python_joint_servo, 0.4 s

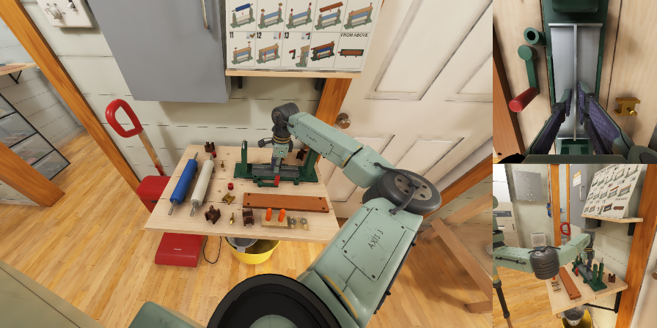R joints 37 94 -86 94 -85 94 -50, 755 93 34, -1 0 -100, 96 29 -1, 11. Torso joints 605. Base. Head 21 43. Camera 233 30 539, 68 26 -69, 36 -93 0
arm.servo_j([0.650, 1.642, -1.493, 1.644, -1.489, 1.649, -0.868])
arm.gripper.move(0.011)
torso.move(0.605)
base.move(0.000, 0.000, 0.000)
head.move(0.369, 0.758)

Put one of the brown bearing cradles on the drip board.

arm.servo_j([0.640, 1.681, -1.444, 1.633, -1.417, 1.707, -0.908])
arm.gripper.move(0.046)
head.move(0.367, 0.756)
